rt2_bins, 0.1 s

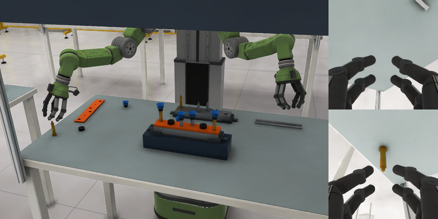R 660 -462 95, 40 -24 -88, 50 86 0, 30, tips 18 -23 146, 18 23 147, -18 23 147, -18 -23 147. L 420 500 153, 37 21 -91, -50 87 0, 25, tips 18 21 147, 18 -20 147, -18 -21 147, -18 21 147. Base. Camera 1749 444 726, -85 -31 -42, -32 95 -3

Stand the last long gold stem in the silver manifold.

0 131 126 121 128 128 128 194 128 128 128 128 128 128 128 128 128 128 128 128 128 128 128 128 128 128 204 128 128 128 128 128 128 128 128 128 128 128 128 128 128 128
